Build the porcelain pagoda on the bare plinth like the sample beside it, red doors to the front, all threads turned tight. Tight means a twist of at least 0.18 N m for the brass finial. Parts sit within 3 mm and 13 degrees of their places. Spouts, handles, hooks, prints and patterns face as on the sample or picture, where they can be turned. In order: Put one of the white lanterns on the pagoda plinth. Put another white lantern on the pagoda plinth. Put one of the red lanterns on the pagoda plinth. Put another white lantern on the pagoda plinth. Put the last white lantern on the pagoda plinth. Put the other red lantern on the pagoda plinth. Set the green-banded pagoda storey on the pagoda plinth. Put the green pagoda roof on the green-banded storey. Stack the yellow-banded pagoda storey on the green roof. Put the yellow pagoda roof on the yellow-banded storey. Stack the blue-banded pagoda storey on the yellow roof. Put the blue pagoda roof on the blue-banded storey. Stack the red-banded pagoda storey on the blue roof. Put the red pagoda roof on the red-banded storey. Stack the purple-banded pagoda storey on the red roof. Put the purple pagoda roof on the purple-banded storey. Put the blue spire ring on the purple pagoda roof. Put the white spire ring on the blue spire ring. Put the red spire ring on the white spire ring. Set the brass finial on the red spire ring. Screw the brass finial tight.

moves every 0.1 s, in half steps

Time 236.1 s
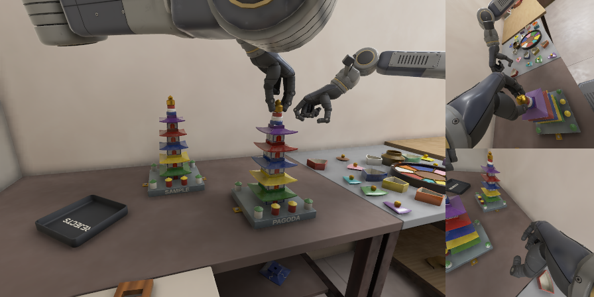C517 R572530426479594473421500561024t516520606i517574607m506544574r490541566l478539559e671490385 L535512386500600500411500454017t515469624i524436626m506437625r490460563l479460556e445476338

L500500498500596502500l500500498e532546558
L500500498500598500500r500500497l500500498
L500500496502598500500t500484495i498509497m500507497l500499498e549518570
L500500496502598500500r500499497l500499498
L500500496500596500500t500487496i499507498m500506498e559492569
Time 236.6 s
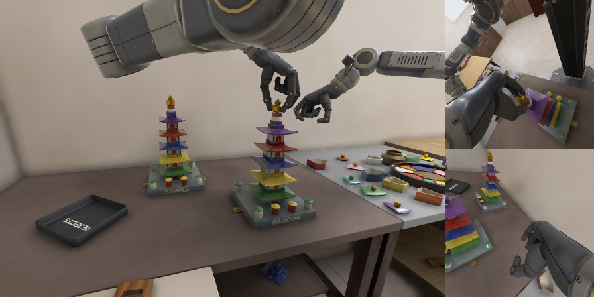C517 R573530426479594473421500561024t516520606i517574607m506544574r490541566l478539559e671490385 L535512386500600500410500543017t514469624i524436625m506437625r490459559l479459553e456484356

L500500496500568500500t501495499i500502500m500502500r500500501l500501500
L500500496502536502500t501500500i500499500m500499500l500501501
L498498496502514502500t500502500i500497500m500497500
Lt500502500i500496500m500496500
L498500498t500503500i500495500m500496500
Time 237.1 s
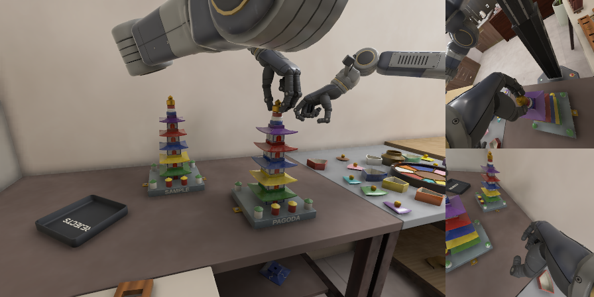C517 R573530426479594473421500561024t516520606i517574607m506544574r490541566l478539559e671490384 L535512386500600500430500571023t515472625i524434626m506435625r491459559l478460553e462483363

hold
Lr500500501l500500501
Lr500500502l501501502
L500500498t500501500i500501500r500500504l501501503
Lm500499500l501501503
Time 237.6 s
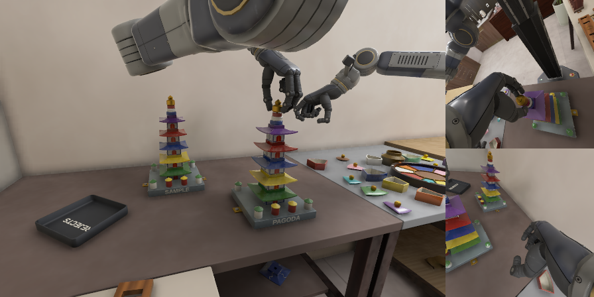C517 R573530426479594473421500561024t516520606i517574607m506544574r490541566l478539559e671490385 L535512386500600500430500571028t515474625i524431626m506432625r491460562l479461556e462483363

Lr499499503
Lr499500502l500500502
Lr500500502
Ll500500502
L498500498500498500500r500500501
L498500498500492500500
L500500496500472500500
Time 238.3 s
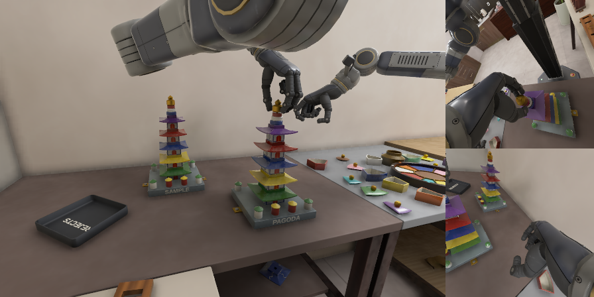C517 R573530426479594473421500561024t516520606i517574607m506544574r490541566l478539559e671490385 L535512386500600500428500569028t515475625i524431626m506431625r490459566l479462559e462483362

L498498496500436500500e457508455
L498498498500412498500e443500435
L498498498502404498500
L498500496500402500500e448486428
L500498496500402498500
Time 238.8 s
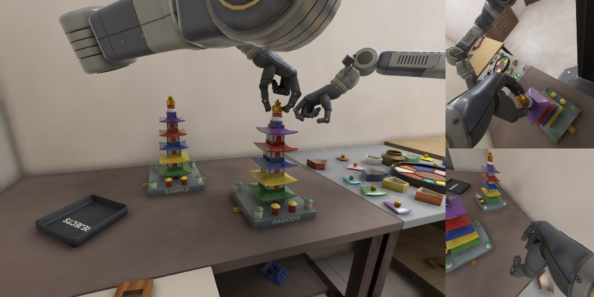C517 R572530426479594473421500561024t516520606i517574607m506544574r490541566l478539559e671490384 L535512386499600500400499498028t515475625i524431626m506431625r490459566l479461559e449482346

L500498498500404498500e470448442
L500498498500410500500
L500498496500416498500t500494500i500506500m500504500
L502498496500428498500e503448494
L502498498500444498500i500506500m500504500e507480513
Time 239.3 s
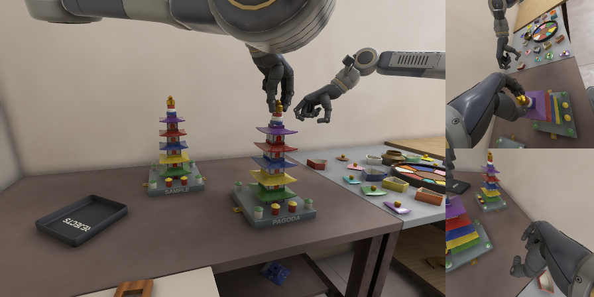C517 R573530426479594473421500561024t516520606i517574607m506544574r490541566l478539559e671490385 L535512386500600500433500426022t515472625i524435626m506434625r490459566l479461559e445466336

L500500500500464498500t501500500i500501500m500504501
L500500500500480500500m500505500
L500500498500496500500m500505500
L500500496500510500500t500497499i499502499m500501499
L500498496500524500500t501488497i499506498m500504498r500500499l500499499
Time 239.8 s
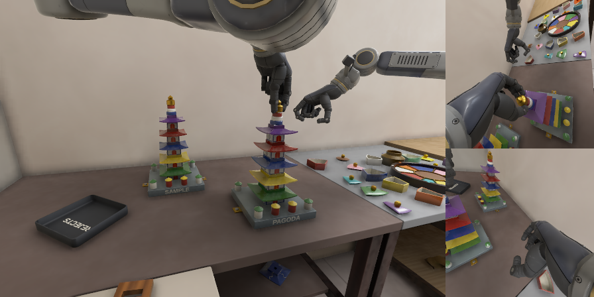C517 R573530426479594473421500561024t516520606i517574607m506544574r490541566l478539559e671490385 L535512387500600500444500417020t515473625i524436626m506438626r490459566l479461559e445465338

L500498496500540500500t501481494i498510497m500507496r500500497l501499498
L500500498500560500500t502477492i498512496m499511495l501500497
L500498498500574500500t501484496i499508498m500508497r500500497l501499497e506588519
L500498498500588502500r500500497
L500500498500600502500l500500498
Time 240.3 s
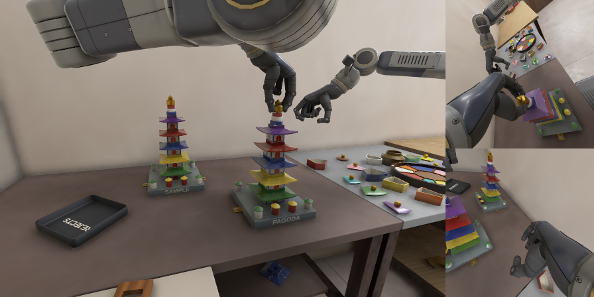C517 R572530426479594473421500561024t516520606i517574607m506544574r490541566l478539559e671490385 L535512386500600500407500463017t515470624i524437625m506438625r490459562l479460556e446482341

L500500498500606500500t501484495i498509497r500500497l500500498
L500500498500608500500t501485495l500500498e547508570
L500500496502610500500i498508498r500499497l500499498e556488575
L500500496502610500500t501484495m499508497r500499497l500499498e564480575
L498500498500588500500t500492498i499504499m500504499r500500499l500500499e554470558
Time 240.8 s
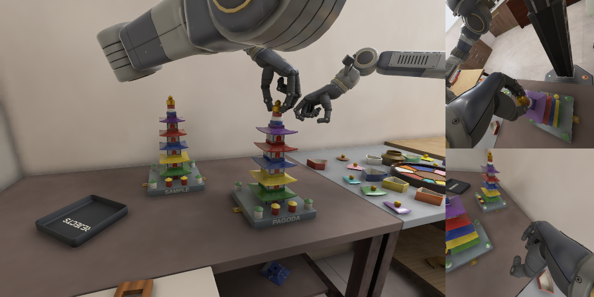C517 R573530426479594473421500561024t516520606i517574607m506544574r490541566l478539559e671490385 L535512386501600500420501561018t515471624i524438625m506438625r490459558l478459553e460485360

L498500498500550502500t500499500i500499500m500499500r500501501l500501501e531470532
L498500498502522502500t500501500i500498500m501498500l500500501
Lt500502500i500497500m500497500l500500501
Lt500503500i500496500m500496500r500500501
Lt500504500i500496500m500495500r500500502l500500502
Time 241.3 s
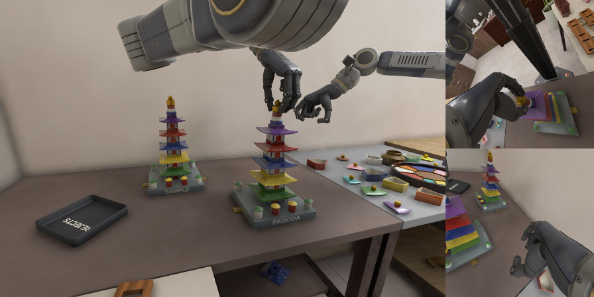C517 R573530426479594473421500561024t516520606i517574607m506544574r490541566l478539559e671490384 L535512386500600500437500578024t515473625i524434626m507434626r490460559l478460553e464481365

Lt500503500r500500503l501502503
Lm500498500r500500504l501502503
L500498496500496500500r500500504l501501503
L500498496500492498500r500499503
L498500498500468498500r500500502e474498477
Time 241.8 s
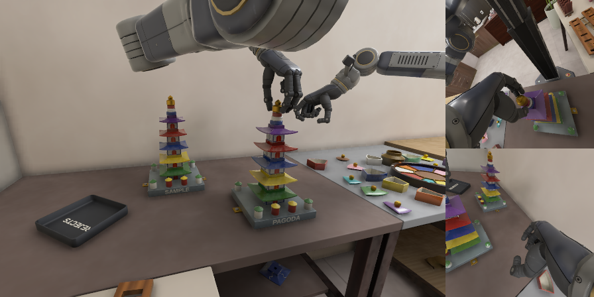C517 R573530426479594473421500561024t516520606i517574607m506544574r490541566l478539559e671490385 L535512386500600500435500576030t515476625i524431626m507431626r490460564l479461558e463481364

L498500498500432500500r500500502l500500501
L496498496500410500500t500499500l500500501e442500437
L498498496502404500500l500500501
L498498498502402500500e450482428
L500498498500402498500
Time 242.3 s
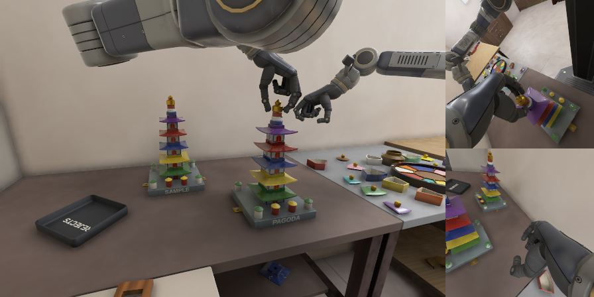C517 R572530426479594473421500561024t516520606i517574607m506544574r490541566l478539559e671490384 L535512386499600500400499506029t515475625i524431626m507431626r490460566l479461559e449479347

L500498498500404498500e463454434
L500498498500408498500
L500498496500416498500t500495500i500506500m500506500l500500501
L502500496500430498500e503460490
L502500498500448498500t500495500i500506500m500506500e505488507
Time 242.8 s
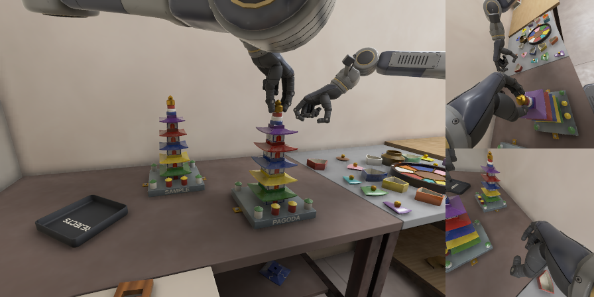C517 R573530426479594473421500561024t516520606i517574607m506544574r490541566l478539559e671490385 L535512386500600500427500431022t515472625i524435626m507435626r490460566l478461560e444465336

L500498500500466498500t500500499i500501500m500506500
L500498498500484500500t501496499i500503499m500502499
L500500496500498500500t502487497i499506498m499505498r500500498l501499498
L500500496500512500500t502482495i499509497m499506496r500500497
L500498498500526500500l501499497
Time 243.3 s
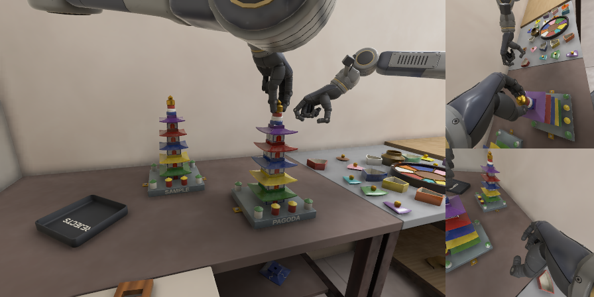C517 R572530426479594473421500561024t516520606i517574607m506544574r490541566l478539559e671490385 L535512386500600500436500423019t515471624i524437625m506437625r490460564l479461558e445464336

L500498498500544500500m500507497r500500497l501500497e495554506
L500498498500568502500t502483495i498509497r500500497
L500498498500586502500m500508497l500500498
L500500498500596500500r500500497l500500498
L500500498500598500500
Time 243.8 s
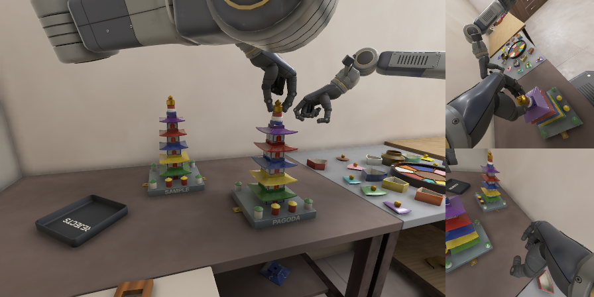C517 R572530426479594473421500561024t516520606i517574607m506544574r490541566l478539559e671490385 L535512386500600500402500480018t515470624i524437625m506437625r491460561l479460555e447481343

L500500496500598500500m500507497r500500497l500499498e547524570
L500500496500598500500t501485496l500499498e551500570
L500500496502598500500e557486571
L498500496502586500500t501490498i499506499m500504499
L498498496500556502500t500497500i500501500m500501500r500500501l500500501
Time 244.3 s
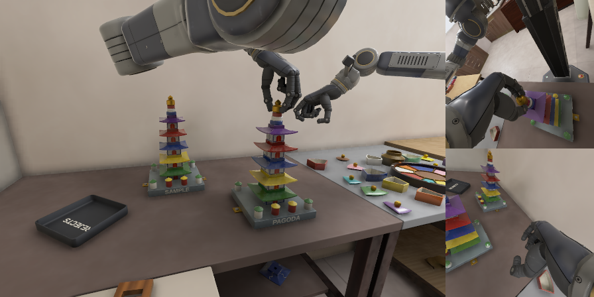C517 R573530426479594473421500561024t516520606i517574607m506544574r490541566l478539559e671490385 L535512386501600500423501564018t515471624i524437625m506438625r491460558l479460552e460483361

L498500498500528502500t500501500i500499500m500499500
Lt500502500i500497500m500497500
L498500498502502500500t500503500i500496500m500496500
Lt500503500i500496500m500496500
Lm500497500r500500501l500501501
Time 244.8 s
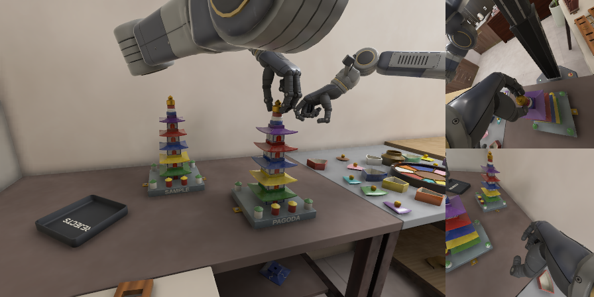C517 R573530426479594473421500561024t516520606i517574607m506544574r490541566l478539559e671490385 L535512386500600500432500573026t515474625i524433626m506433625r491460559l479460553e463483363

Lm500498500r500500502l500501504
L498498496500498500500
L498498496500492500500r499499504l500500504e494494495
L498498498500474500500r499500504l501501502e480494482
L498500498500440500500r500500504l500500502
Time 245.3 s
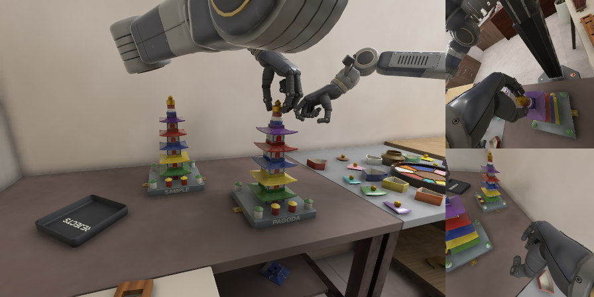C517 R573530426479594473421500561024t516520606i517574607m506544574r490541566l478539559e671490385 L535512386500600500426500567029t515476625i524431626m506431625r490460563l478461558e461482362

L498500498500412498500r500500502e444506438
L498498496502402498500r500500502l500500501
L498498496502402500500e448484428
L500498498500402498500e455464431
L500498498500404498500
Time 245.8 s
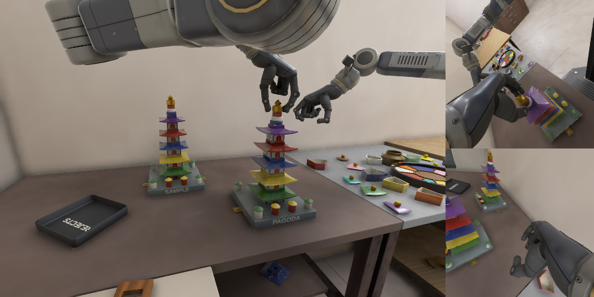C517 R572530426479594473421500561024t516520606i517574607m506544574r490541566l478539559e671490385 L535512386499600500401499484029t515476625i524431626m506431625r490460566l478461560e447478343

L500498498500410498500
L500500496500416498500t500494500i500505500m500504500
L502500496500428498500t500493500i500506500m500505500e503452492
L502498498500442498500i500506500m500505500e509472509
L500498498500462498500i500507500m500505500
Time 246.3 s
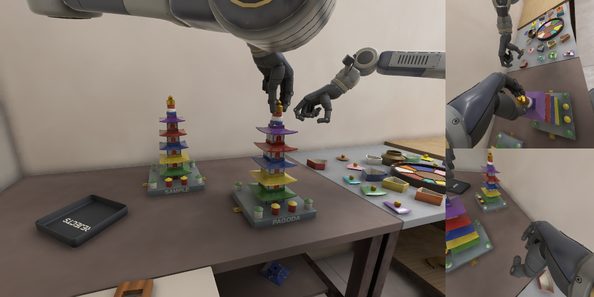C517 R573530426479594473421500561024t516520606i517574607m506544574r490541566l478539559e671490385 L535512386500600501437500422021t514471625i524436626m506436625r490460566l478461560e445465337

L500498498500480500500t501499500i500501500m500505500e505504513
L500498498498494500500t501493498i499504499m500502499
L500500498498506500500t502485495i498507497m500505497r500500498l501500498e495528506
L498500498500522500500t503477493i498511497m500507496r500500497
L498500498500538500500t503482495i498509497m500506497l501499497
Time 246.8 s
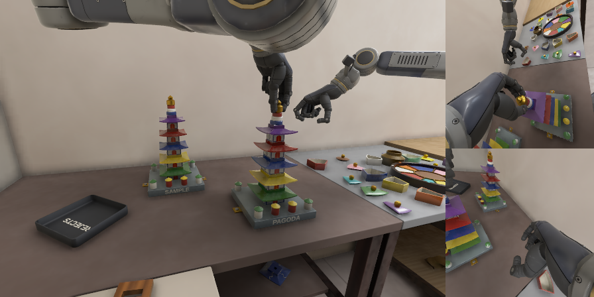C517 R572530426479594473421500561024t516520606i517574607m506544574r490541566l478539559e671490385 L535512386500600500438500421017t514470625i524437626m506438625r490460564l479461558e445469338

L500498498500560500500r500500497
L500500498500578502500t501484495r500500497l501500497
L500500498500590500500l500500498
L500500498502596500500i499510497r500500497l500500498
L500500498502598500500t500483495l500500498e536526558
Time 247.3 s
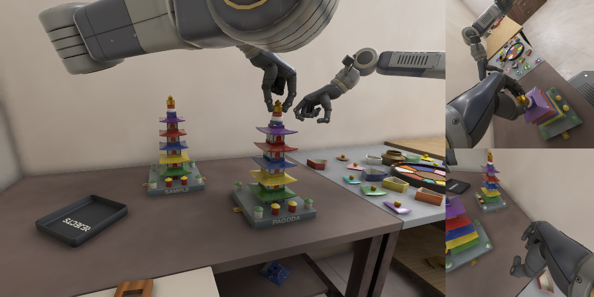C517 R572530426479594473421500561024t516520606i517574607m506544574r490541566l478539559e671490385 L535512386500600500401500484017t515470625i524437626m506438625r490460561l479460555e448484344

L500500498500598502500
L500500498500598502500i498510497m500507498r500499497l500499498e551492570
L500500496502594500500t501486496i498509497m500506498r500500498l500500499
L500500496502570500500t500494498i499504499m500503499r500500499e545490549
L500500498500538500500t500501500i500499500m500499500r500501502l500501501
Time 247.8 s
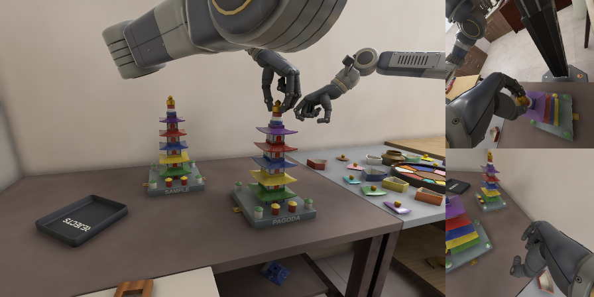C517 R573530426479594473421500561024t516520606i517574607m506544574r490541566l478539559e671490385 L535512386500600500422500563018t515470625i524437626m506438625r490460558l478460552e460484361

L498500498500516500500t500501500i500497500m500497500r500500502
Lt500502500i500496500m500496500
Lt500503500i500496500m500496500
Lt500505500i500495500m500495500r500500502l501500502
Lt500503500i499497500m500498500r500499503l501500503
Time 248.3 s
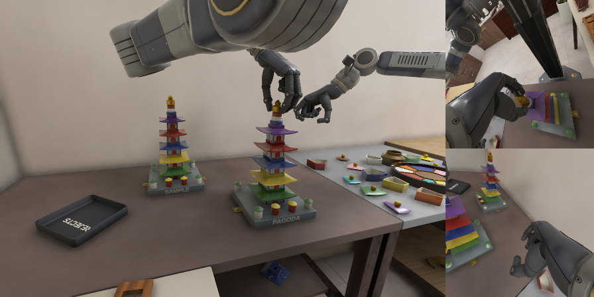C517 R573530426479594473421500561024t516520606i517574607m506544574r490541566l478539559e671490385 L535512386500600500427501569027t515474625i525432626m506432625r490460560l478461554e462483362

Li499499500m500499500r500500504
L500498496500494500500r500499503
L500498496500488500500r500500502l500500502
L498500498502464500500r500500502
L498500498502434500500l500500502e457502453
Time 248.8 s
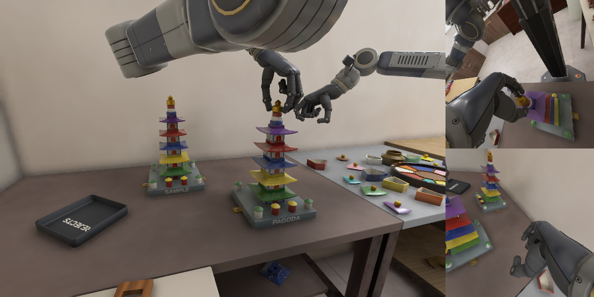C517 R573530426479594473421500561024t516520606i517574607m506544574r490541566l478539559e671490385 L535512386500600500418500558030t515476625i524431626m506431625r491460564l479461558e459484360

L498498498500416500500r499500502l500500502e448494440
L498498498500412498500
L498498496500412498500e455482435
L500498496500410498500
L500498498500410500500
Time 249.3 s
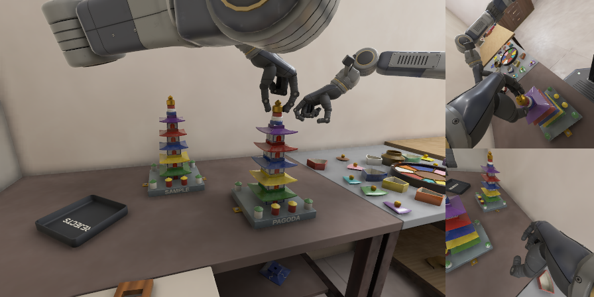C517 R572530426479594473421500561024t516520606i517574607m506544574r490541566l478539559e671490385 L535512386500600500402500479030t515476625i524431626m506431625r490460566l479461559e446480342

L500498498500412500500t500497499i500503499m500501500e482434460
L500498498500422498500t500493499i500507499m500505500
L502500496500436498500t500494500i500506500
L502500498500456498500i500504500m500505500
L500498498500476498500t501502500i500499500m500505500e506490505
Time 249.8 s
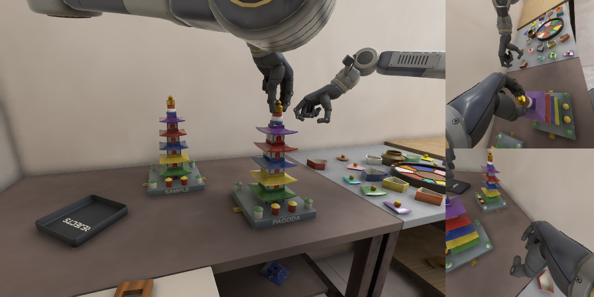C517 R573530426479594473421500561024t516520606i517574607m506544574r490541566l478539559e671490385 L535512386500600500436500424021t514472625i524436626m506435625r490460566l479461559e445464336

Lt502494498i500502499m500502499
L500500498500502500500t502486496i499506498m499505498r500500497l500500498
L500500496500516502500t502480494i499509497m499506496l501500497
L500500496500532500500t501484496i499507499m500505498
L500500498500556500500i499507498m500506498r500500497l501499497e499568510
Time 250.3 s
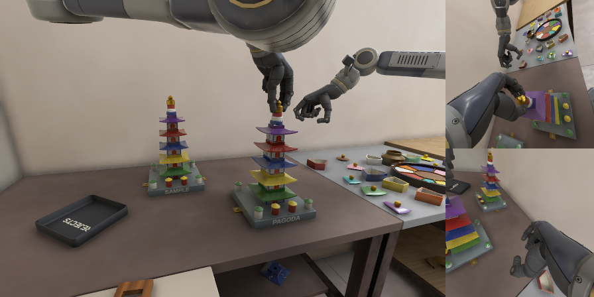C517 R572530426479594473421500561024t516520606i517574607m506544574r490541566l478539559e671490385 L535512386500600500429500429018t515470624i524437625m506437625r490460563l479461557e444468336

L500498498500578500500t501485496i499508498m500506498
L500500498500590500500t502483495i498509497m500507497r500500497l500500498
L500500498500596502500m500508497r500500497l500500498
L500500498500598502500l500500498e537530562
L500500498502598500500t502483494i499510497r500499497l500499498
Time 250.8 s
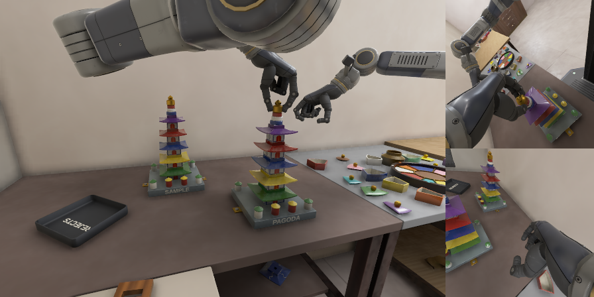C517 R573530426479594473421500561024t516520606i517574607m506544574r490541566l478539559e671490385 L535512386500600499400500505018t514470624i524437625m506437625r490460559l478460554e450484348

L500500498502598500500t502482494l500499498e553492570
L500500498500596502500
L500500496500576502500t501491498i499504499m500504499e552486556
L500500496500544500500t500501500i499500500m500499500r500501501l500501501
L498500496502518500500t500501500i499498500m500498500
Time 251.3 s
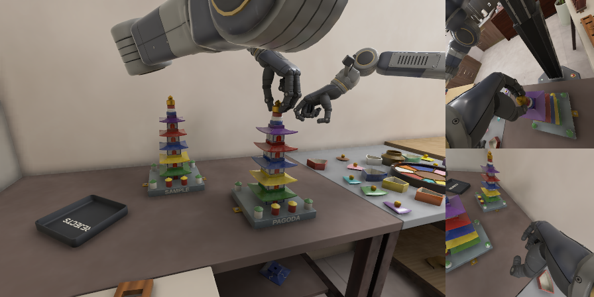C517 R573530426479594473421500561024t516520606i517574607m506544574r490541566l478539559e671490385 L535512386500600499430501571019t515471624i524437625m506437625r490459558l478459552e462483363

L498500496502506500500t500502500i500497500m500497500
L498500498t500503500i500496500m500496500
hold
hold
L500500498500496500500i500499500m500499500r500500502l501500503
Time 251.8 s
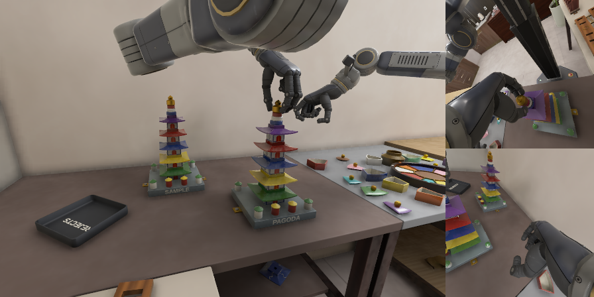C517 R573530426479594473421500561024t516520606i517574607m506544574r490541566l478539559e671490385 L535512386500600500432500573027t514475624i524432625m506432625r490460559l478460553e463483363

L498500498500490500500i500499500m500499500l501501504
L498500498500464500500r500499505l501500503
L498498498502428500500r500500504l500500502e449500448
L498498496502408500500r500499503l500500502
L498498496500402498500r500500502e444492427
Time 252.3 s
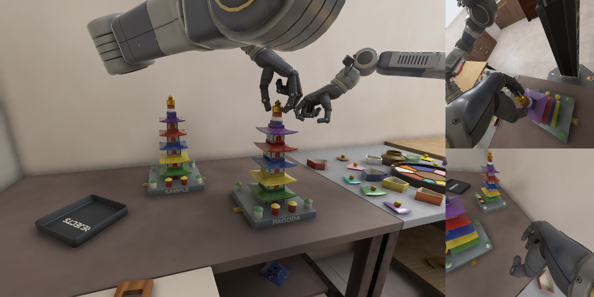C517 R573530426479594473421500561024t516520606i517574607m506544574r490541566l478539559e671490384 L535512387499600500409499542028t514475624i524431625m506431625r490460563l478460557e454483354

L498498498500402498500r500500502l500500502
L498498498500402498500e459464433
L500500496500406498500
L500498496500412498500l501500501
L502498498500420498500t501495500i500505500m500505500e497426475
